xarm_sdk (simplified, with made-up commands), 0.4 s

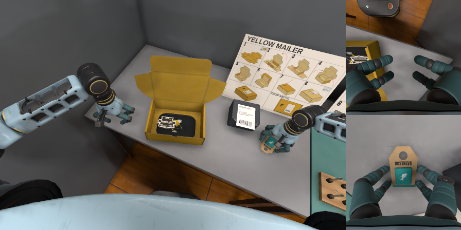R 414 -404 815, 0 0 -100, 65 76 0, 57, tips 19 -37 131, 19 36 131, -19 36 131, -19 -36 131. L 395 249 936, 0 0 -100, 3 100 0, 36, tips 19 26 110, 19 -26 110, -19 -26 111, -19 26 111. Base. Head 6 59. Camera 120 6 1468, 51 5 -86, 10 -99 0
right.set_servo_cartesian([414.1, -404.3, 814.6, -179.9, 0.1, 139.4])
right.set_gripper_position(432)
right.move_thumb(18.8, -36.7, 131.3)
right.move_index(18.6, 36.3, 131.1)
right.move_middle(-18.6, 36.1, 131.0)
right.move_ring(-18.6, -36.5, 130.9)
left.set_servo_cartesian([394.9, 248.8, 936.2, 179.7, 0.0, 178.4])
left.set_gripper_position(271)
left.move_thumb(18.6, 26.0, 110.3)
left.move_index(18.6, -25.8, 110.5)
left.move_middle(-18.6, -26.3, 110.6)
left.move_ring(-18.6, 26.3, 110.9)
base.move(0.0, 0.0, 0.0)
head.move(5.7, 59.0)

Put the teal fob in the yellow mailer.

right.set_servo_cartesian([413.9, -403.7, 815.9, -180.0, 0.1, 139.4])
right.set_gripper_position(266)
right.move_thumb(18.8, -30.6, 131.3)
right.move_index(18.6, 28.8, 130.7)
right.move_middle(-18.6, 30.1, 131.1)
right.move_ring(-18.6, -30.4, 130.9)
left.set_servo_cartesian([394.8, 248.9, 936.4, 179.8, 0.0, 178.4])
left.set_gripper_position(274)
left.move_thumb(18.6, 27.6, 110.4)
left.move_index(18.6, -26.1, 110.6)
left.move_middle(-18.6, -26.5, 111.2)
left.move_ring(-18.6, 27.0, 110.4)
head.move(5.9, 59.0)
